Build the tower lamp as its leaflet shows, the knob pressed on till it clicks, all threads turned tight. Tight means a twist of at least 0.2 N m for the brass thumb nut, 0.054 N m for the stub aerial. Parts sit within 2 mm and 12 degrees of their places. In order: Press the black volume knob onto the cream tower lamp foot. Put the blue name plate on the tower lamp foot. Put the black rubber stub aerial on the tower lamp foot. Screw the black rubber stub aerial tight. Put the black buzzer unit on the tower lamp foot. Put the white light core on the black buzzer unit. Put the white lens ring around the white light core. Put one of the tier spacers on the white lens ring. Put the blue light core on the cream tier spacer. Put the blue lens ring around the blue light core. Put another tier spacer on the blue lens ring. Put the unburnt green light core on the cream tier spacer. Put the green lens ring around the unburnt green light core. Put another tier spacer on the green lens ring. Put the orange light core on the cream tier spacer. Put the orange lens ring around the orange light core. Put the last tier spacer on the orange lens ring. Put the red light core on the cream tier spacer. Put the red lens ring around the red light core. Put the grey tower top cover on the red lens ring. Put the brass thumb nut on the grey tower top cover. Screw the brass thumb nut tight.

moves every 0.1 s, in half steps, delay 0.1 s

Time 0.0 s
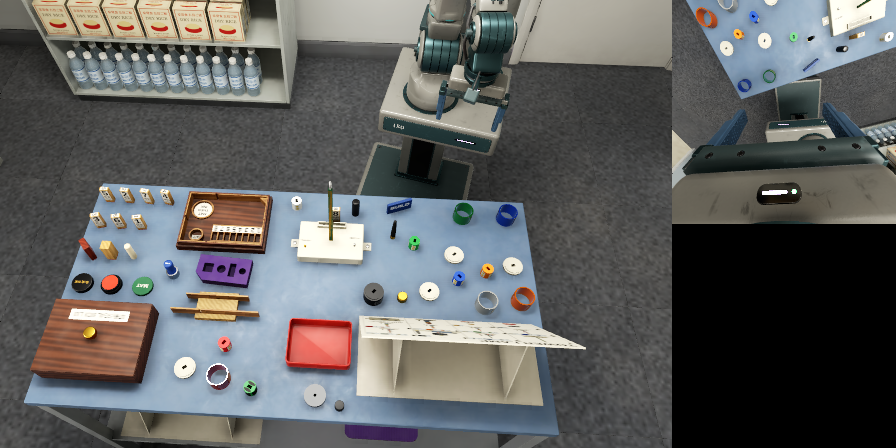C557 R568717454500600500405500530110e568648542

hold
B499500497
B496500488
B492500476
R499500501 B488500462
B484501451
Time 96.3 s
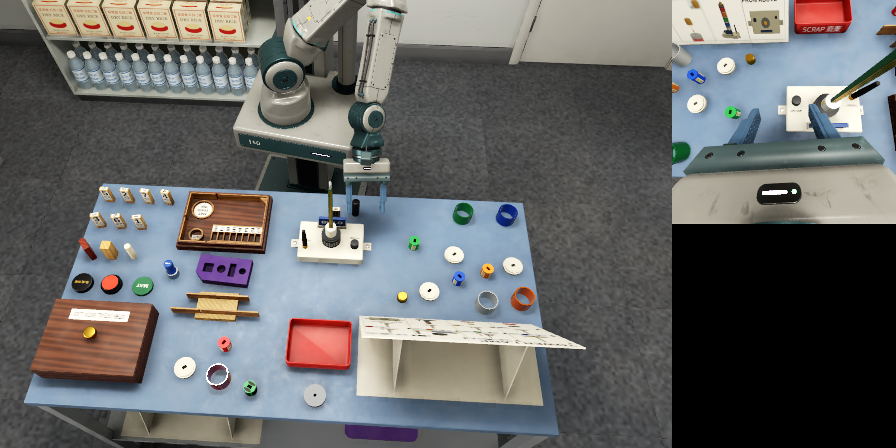C557 R522777433504579438400500493070e525673535

R606520463501474499500e537534474
R602520457501474499500e538538467
R598520448500474500500e537542458
R594520442500476500500e536542451
R590520435500476497500e532546443
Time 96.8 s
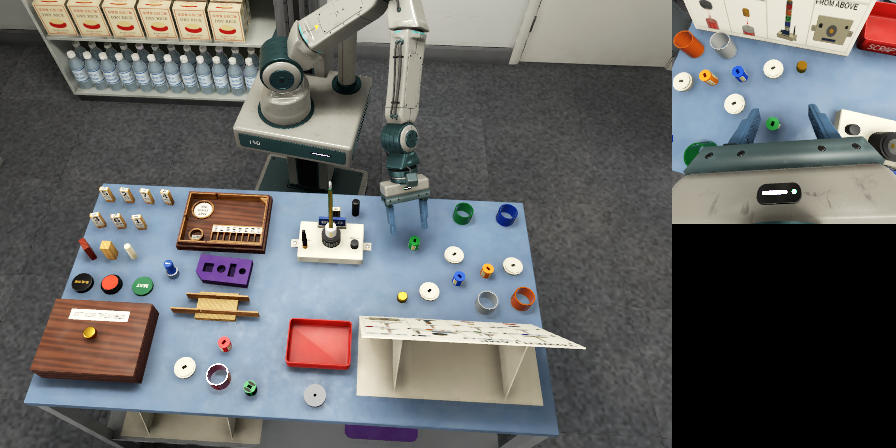C557 R548782421517579441404499471070e534682525

R587518430500476497500e529548440
R584518427500474500500e528552436
R584518427500476500500e523554435
R585518426500476500500
R585518426499476499500
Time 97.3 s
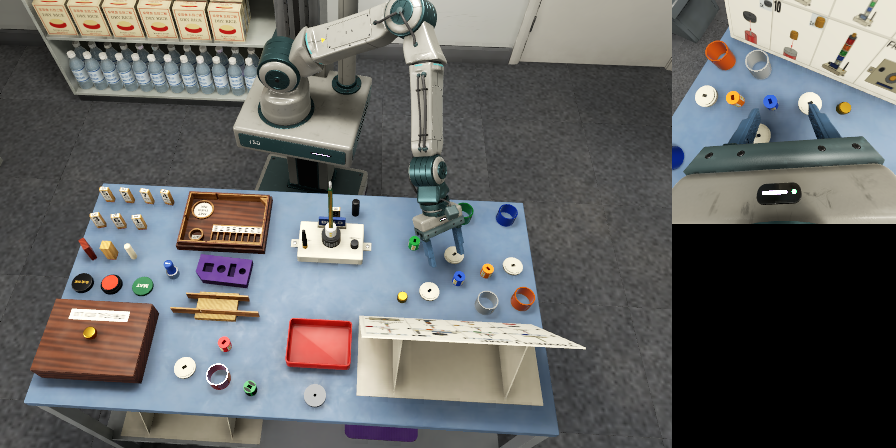C557 R570787402529579446413500452070e541696509

R582518426499476499500
R578516430500476497500
R567514440501480499500
R554512452500484500500
R536508468499488499500
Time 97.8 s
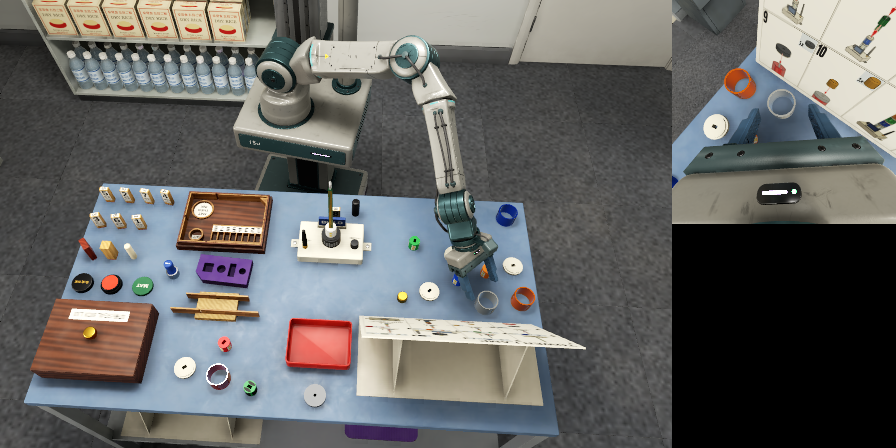C557 R588791386539579453423500436070e543712493

R521504479499492499500
R509500490
hold
hold
hold
hold
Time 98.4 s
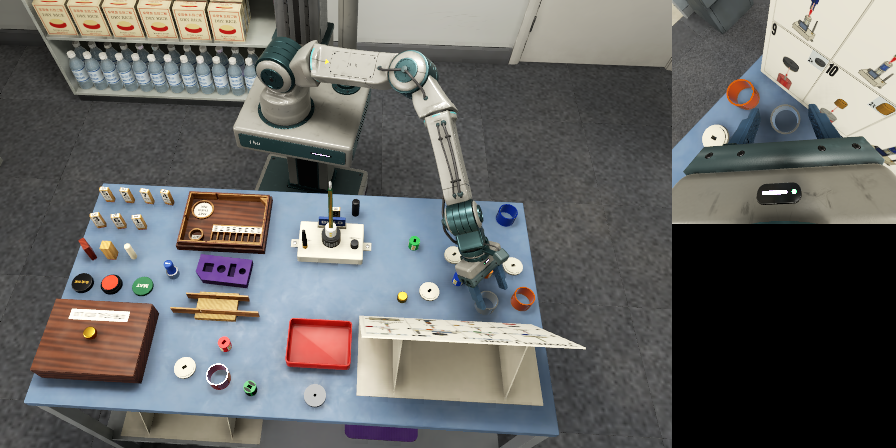C557 R591792384541579454425500434070e542715489

R500510500
R500522500
R499536499
R500542497
R500536500
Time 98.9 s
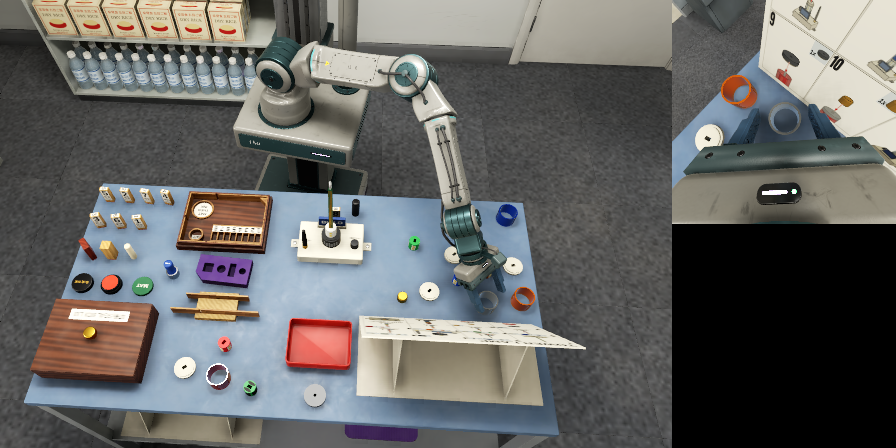C557 R591798383541579454425500434070e543719488

R501524501
R499512501
hold
hold
R500500500
R500500500500500500460
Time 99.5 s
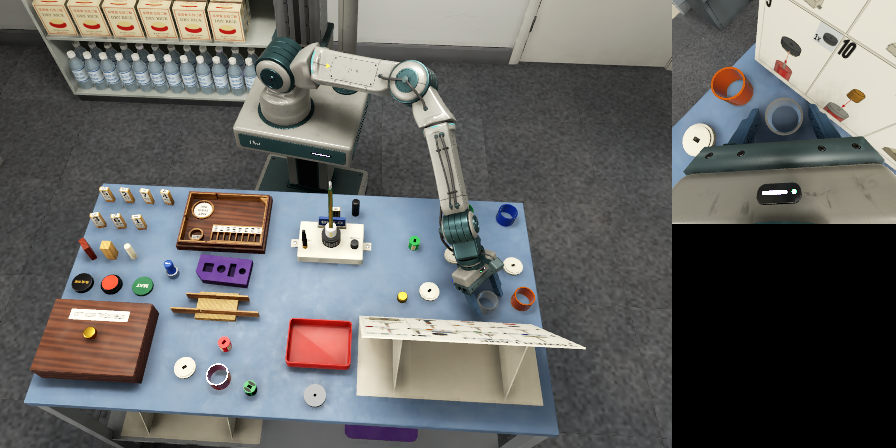C557 R591802383541579454425500434070e543720488

R500500500500500500460
R500498500500500500460
R500498500500500500490
R500498500500500500490
R499500499500500500490
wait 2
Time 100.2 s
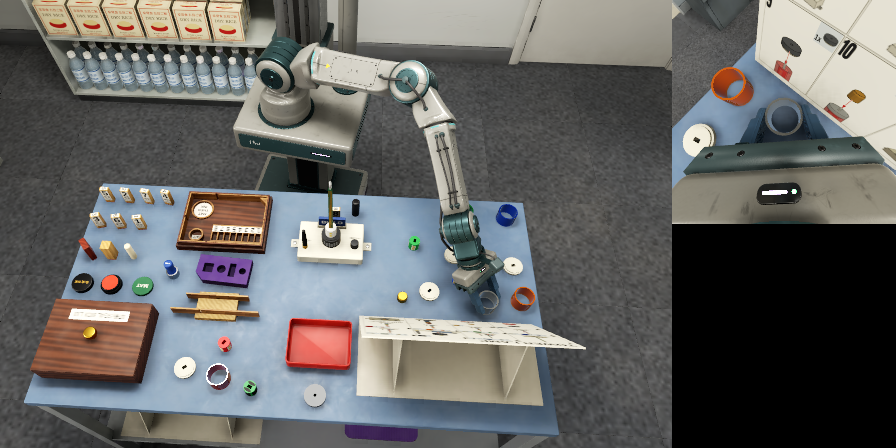C557 R591802383541579454425500434049e543721487

hold
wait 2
R499486501
R497468503
R486444506
R471428514500498500500
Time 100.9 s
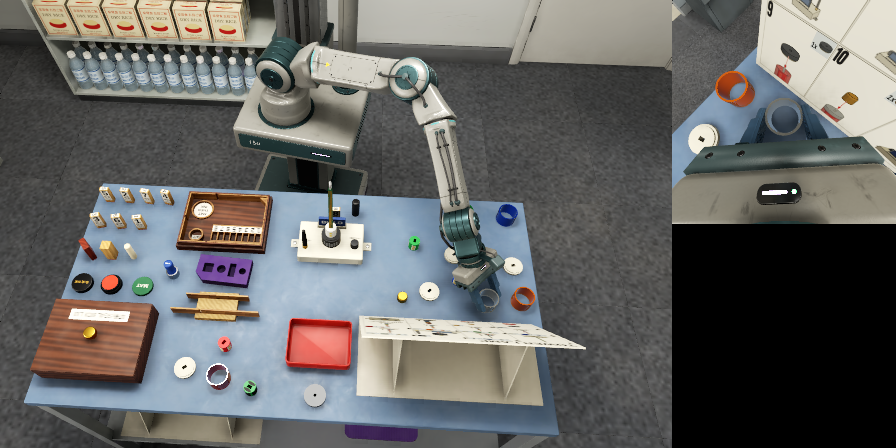C557 R590796384541579454425500434049e542717489

R448420526500494500500
R428422532500492500500e481418536
R420426536501492501500e478422539
R420428536501494501500
R420428536501494501500
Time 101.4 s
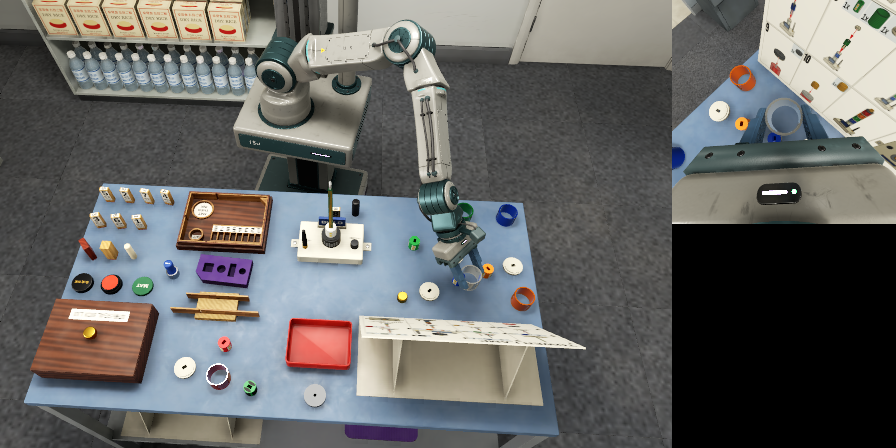C557 R574777392543579456429500430049e537696498

R417428536500492500500
R419430537500492500500
R417432539501492501500
R416434537501492501500
R414434539501492501500
